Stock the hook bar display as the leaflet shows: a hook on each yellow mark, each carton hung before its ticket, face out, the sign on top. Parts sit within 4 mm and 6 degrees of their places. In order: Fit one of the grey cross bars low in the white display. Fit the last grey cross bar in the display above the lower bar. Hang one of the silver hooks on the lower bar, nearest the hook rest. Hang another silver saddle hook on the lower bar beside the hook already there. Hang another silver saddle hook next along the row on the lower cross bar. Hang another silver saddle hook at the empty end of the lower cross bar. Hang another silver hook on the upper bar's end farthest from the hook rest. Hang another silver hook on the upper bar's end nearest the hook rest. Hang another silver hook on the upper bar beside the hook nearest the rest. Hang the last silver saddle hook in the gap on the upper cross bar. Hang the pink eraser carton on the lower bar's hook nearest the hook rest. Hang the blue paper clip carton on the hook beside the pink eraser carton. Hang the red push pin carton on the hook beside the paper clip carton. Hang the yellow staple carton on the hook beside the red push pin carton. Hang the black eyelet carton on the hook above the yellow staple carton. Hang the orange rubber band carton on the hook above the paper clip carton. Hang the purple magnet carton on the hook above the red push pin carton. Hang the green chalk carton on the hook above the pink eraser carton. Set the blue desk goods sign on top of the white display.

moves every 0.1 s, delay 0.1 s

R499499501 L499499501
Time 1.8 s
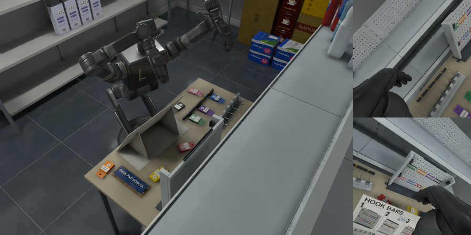C544 R478708543500600500558500418096t515488623i521606624m504606625r487607622l472604602e394691542 L557694588500600500442500581096t515512623i521394624m504394625r487393622l472396602e557697666

R500505500506500498500
R503514498515501494500
R506521497524503490500
R507524498531504488500 L498499499
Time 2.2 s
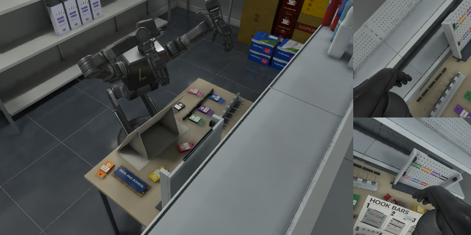C544 R480712543505599513557508418096t515488623i521606624m504606625r487607622l472604602e394694539 L557694589500600500442500581096t515512623i521394624m504394625r487393622l472396602e557697666

R508522500535505486500
R507517501535507486500e483534481
R507511501535508486500e483531485
R506506501535509487500
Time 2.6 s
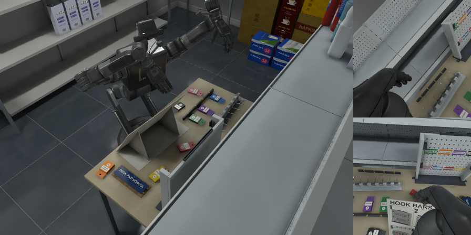C544 R484719545525580554555535424096t515488623i521606624m504606625r487607622l472604602e389707531 L557694588500600500442500581096t515512623i521394624m504394625r487393622l472396602e557697666

R506501499535510487500
R505498497535511487500
R504494494536512488500
R502490491535512489500
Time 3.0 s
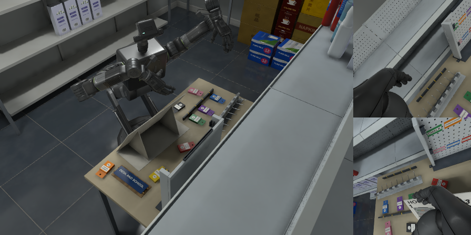C544 R487718545545541579554559439096t515488623i521606624m504606625r487607622l472604602e382719526 L557694588500600500442500582096t515512623i521394624m504394625r487393622l472396602e557697666

R501487488535512489500e482522499
R500486485535513489500
R499485480535513490500
R497483477535513490500
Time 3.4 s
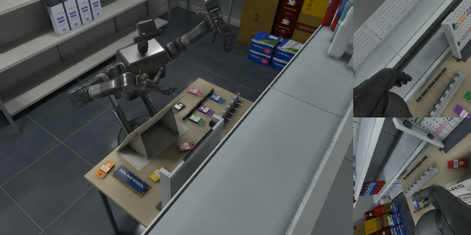C544 R489712539562493578555575463096t515488623i521606624m504606625r487607622l472604602e375729525 L557694588500600500442500581096t515512623i521394624m504394625r487393622l472396602e557697666

R495483474535513490500
R493484471535513491500
R491485468535513491500
R490486466535513491500
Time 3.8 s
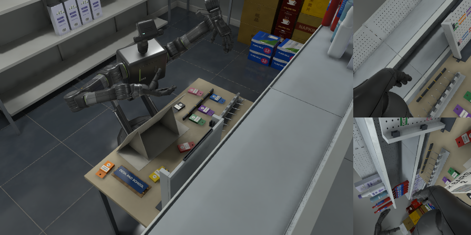C544 R487704527570452552561579490096t515488623i521606624m504606625r487607622l472604602e369736526 L557694588500600500442500582096t515512623i521394624m504394625r487393622l472396602e557697666

R488487464535513491500
R486489462536512491500
R484492463536512491500
R483494463535511491500
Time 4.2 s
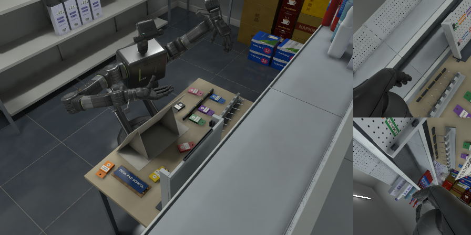C544 R482698510568427509571569516096t515488623i521606624m504606625r487607622l472604602e363742528 L557694588500600500442500582096t515512623i521394624m504394625r487393622l472396602e557697666

R481497463535511490500
R480499464536511490500
R480503466536510490500
R479504468536510490500
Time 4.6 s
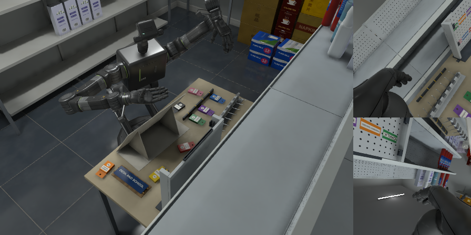C544 R474698493556426463583546533096t515488623i521606624m504606625r487607622l472604602e359745531 L557694588500600500442500582096t515512623i521394624m504394625r487393622l472396602e557697666

R479508472536509490500
R479509475536508490500
R481512480536508490500e495502504
R482513484536508489500
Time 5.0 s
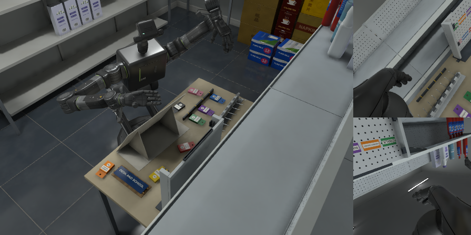C544 R465702480540448424591516538096t515488623i521606624m504606625r487607622l472604602e355746533 L557694588500600500442500582096t515512623i521394624m504394625r487393622l472396602e557697665

R483515491536507489500
R484516497536506489500
R487516504537505490500
R489516511537505490500
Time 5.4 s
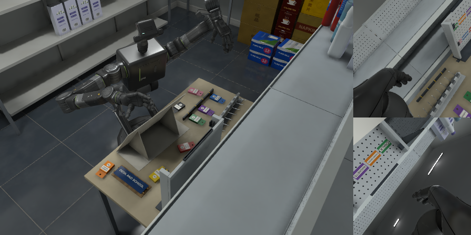C544 R458710476527487405594484529096t515488623i521606624m504606625r487607622l472604602e353747534 L557694588500600500442500582096t515512623i521394624m504394625r487393622l472396602e557697666

R490515520537504491500
R491515528537503491500
R493512532533502492500
R494509532527502494500
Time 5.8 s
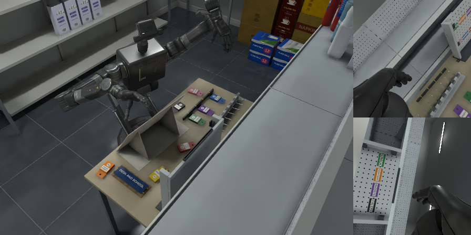C544 R454719484524532408592461510096t515488623i521606624m504606625r487607622l472604602e352745535 L557694588500600500442500581096t515512623i521394624m504394625r487393622l472396602e557697666

R496505523518501497500
R498502513509500499500
hold
hold
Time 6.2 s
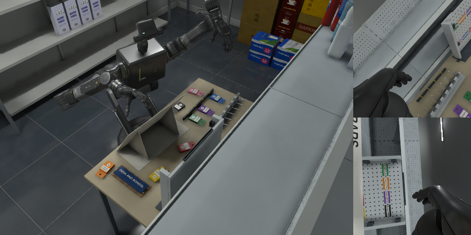C544 R453722492525550417590457500096t515488623i521606624m504606625r487607622l472604602e351744536 L557694588500600500442500582096t515512623i521394624m504394625r487393622l472396602e557697666

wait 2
R500498501
R500497502
R499497502
hold
R499498501
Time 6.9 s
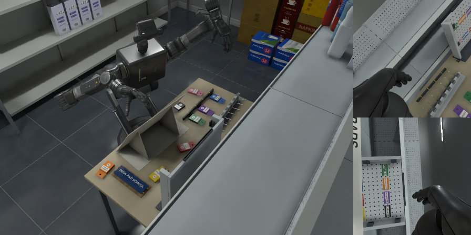C544 R453721492525550417590457500096t515488623i521606624m504606625r487607622l472604602e351744536 L557694588500600500442500582096t515512623i521394624m504394625r487393622l472396602e557697666

hold
Rt503501500i500499500m500499500r500499500l500499500
Rt499510501i501500500m500486501r500491501l500491505
Rt497520503i501494502m500485501r499485503l497488506
Rt496533503i500492502m500486501r496485502l496487505
Rt498531501i500494502m500486499r496485501l497487505
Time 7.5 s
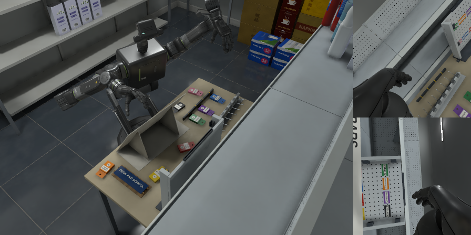C544 R453721492525550417590457500088t515497625i522604625m504595626r487599623l471597606e351744536 L557694588500600500442500582096t515512623i521394624m504394625r487393622l472396602e557697666

Rt502531498m500487499r498485500l498487504
Rt504529495i500498500m500488499r501486499l499487503
Ri500501500r502486498l500487502
Ri500501500r502486498l502487501
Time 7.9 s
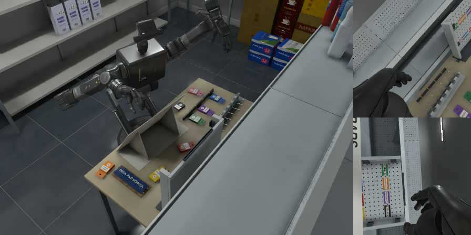C544 R453721492525550417590457500038t515536625i522598627m504580625r484579624l467580612e351744536 L557694588500600500442500582096t515512623i521394624m504394625r487393622l472396602e557697666

Ri500498500r502487497l503488500
Ri500499500r502487496l504488499
Ri500503499r502487495l505489498
Ri500506498r501488495l505489498
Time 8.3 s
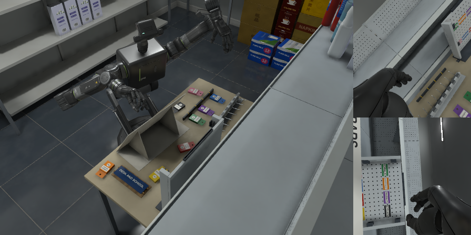C544 R453721492525550417590457500023t517547622i521594628m504576625r487562620l470563613e351744536 L557694588500600500442500582096t515512623i521394624m504394625r487393622l472396602e557697666

Ri500506498r501488494l505489497
Ri500506498r501489493l504489496 L500501503499501500500
Rr502489493l504489496 L503511510497503503500
Rr502490492l504491496 L506523519494505506500
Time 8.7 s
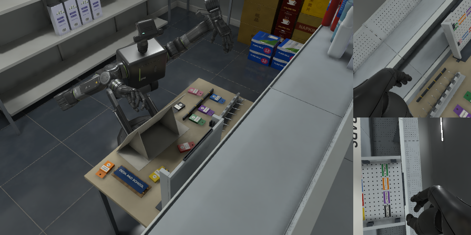C544 R453721492525550417590457500024t517548622i521596627m504576625r488547613l476549609e351744536 L557694588500600500442500582096t515512623i521394624m504394625r487393622l472396602e557697666

Rr502491492l503494496 L509535527492508509500
Rr502491491l502498498 L510541532490510510500
Rr501492491l502498498 L511545533490511511500
Rr501492490l502498497 L510543532490510511500
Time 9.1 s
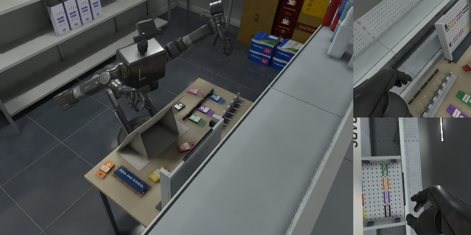C544 R453721492525550417590457500024t517548622i521598627m504576625r491535603l479540604e351744536 L559707596489599491451503587096t515512623i521394624m504394625r487393622l472396602e565713679

Rr501493490 L508536527492509510500
Rr500495492l502498497 L505527520494507507500
Rr500498494l502498497 L502514511496504504500
Rr500499495l502497497
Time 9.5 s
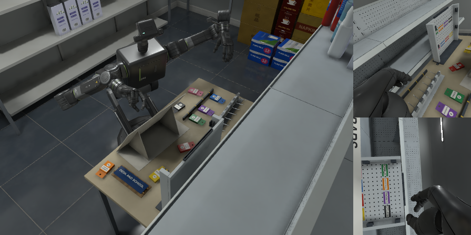C544 R453721492525550417590457501024t517548622i521598627m504576625r492526591l480537601e351744536 L562722607475595481461508592096t515512623i521394624m504394625r487393622l472396602e567731695

Rr500500496l503498497 L499500500
Rr500500496l503498496
Rr500501496
R499495502r500501496l502498497 L499495501
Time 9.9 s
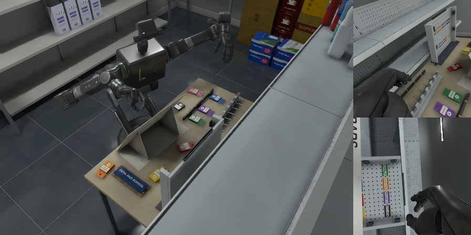C544 R453721492525550417590457500025t517547622i521598627m504576625r492525585l481534597e351744536 L562723608473594480462509592096t515512623i521394624m504394625r487393622l472396602e567733697

R499486503r500501496l502498496e503496499 L499486503e502494495
R498476503499500499500r500501496e506491498 L498477503500500499500e504490492
R498471502r500501496l502499496e508488497 L498471502e505485489
R498474501r500502497l503499496e509488497 L499473501e504485488
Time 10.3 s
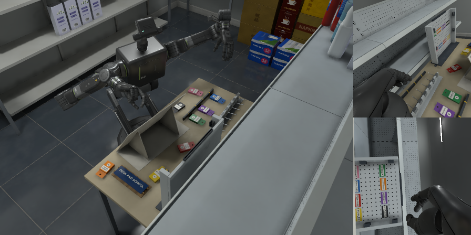C544 R453716493525550417590456501025t517547622i521598627m504576625r492527579l481532593e353742535 L562718608474594480462509592096t515512623i521394624m504394625r487393622l472396602e568731695

R500479500r499502497l503499496e508489498 L500478500e503488490
R501481499r499502497l502499496e508489499 L501481499e502489490
R501484498r499502496l502499496e506489501 L501484498e501490491
R501492498501500501500r500502496l502499496e505495500 L501491498e502496491
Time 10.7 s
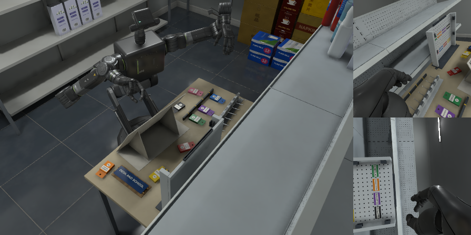C544 R453707493525549417590456501025t517547622i521598627m504576625r491529574l482531589e356738534 L562709608474594480462509592096t515512623i521394624m504394625r487393622l472396602e569726691

Rr500502497l502499496e504501499 Le501502492
Rr500502497l502499496 L500501499
Rr500502497l502499496 L500499500500500501500
Rl502500496
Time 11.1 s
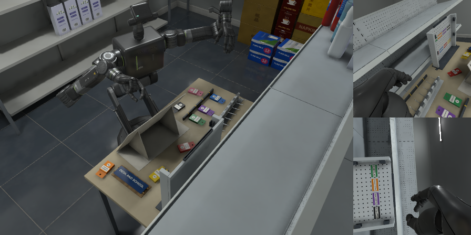C544 R453705492525550417590457500025t517547622i521598627m504576625r491531569l482529585e357737534 L563707608474594480462509592096t515512623i521394624m504394625r487393622l472396602e569725688

Rl502500496 L499498501500500500500
R502500504500500499500l502500496
R509503515501499498500l501500496
R518508527503497497500l501500496
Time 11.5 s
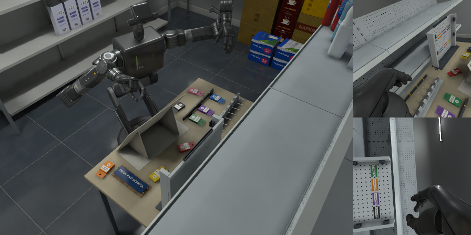C544 R453705493525550417590456500025t517547622i521598627m504576625r491533567l483529580e358737534 L563707608473594481462508592096t515512623i521394624m504394625r487393622l472396602e569725688

R526511538505496496500l501500496
R530514543506497497500l501500496
R531515546507497497500l501501496
R531516547508497497500l501501496
